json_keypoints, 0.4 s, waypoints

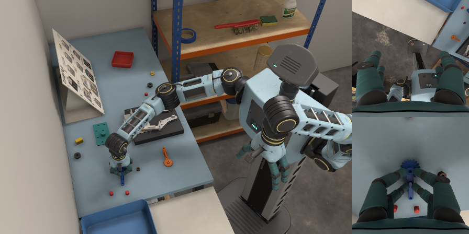R 571 -364 22, -5 -7 -100, -84 54 0, 11, tips 18 -14 130, 19 14 130, -19 10 130, -19 -9 130. L 412 167 532, 0 0 -100, 0 -100 0, 112, tips 19 66 131, 19 -66 131, -19 -66 131, -19 66 131. Base. Camera 959 416 1375, -43 -48 -76, -76 65 2
{"right": {"points": [576.4, -354.8, 141.2, 583.9, -372.0, 21.7, 557.4, -355.0, 21.7], "thumb": [18.3, -14.0, 130.2], "index": [18.6, 13.7, 130.3], "middle": [-18.6, 9.6, 130.2], "ring": [-18.6, -9.3, 130.4]}, "left": {"points": [412.7, 167.0, 652.2, 412.5, 101.2, 532.2, 412.4, 232.9, 532.2], "thumb": [18.6, 66.1, 131.0], "index": [18.6, -66.1, 131.0], "middle": [-18.6, -66.1, 131.0], "ring": [-18.6, 66.1, 131.0]}, "base": [0.0, 0.0, 0.000]}

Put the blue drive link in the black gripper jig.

{"right": {"points": [515.8, -332.3, 178.7, 522.4, -345.9, 59.3, 503.5, -339.3, 59.2], "thumb": [18.3, -7.4, 127.6], "index": [18.6, 4.0, 126.2], "middle": [-18.6, -1.1, 125.1], "ring": [-18.6, 2.6, 125.2]}, "left": {"points": [412.0, 167.0, 652.5, 411.9, 101.1, 532.5, 411.8, 232.8, 532.6]}, "base": [0.0, -0.2, 0.000]}
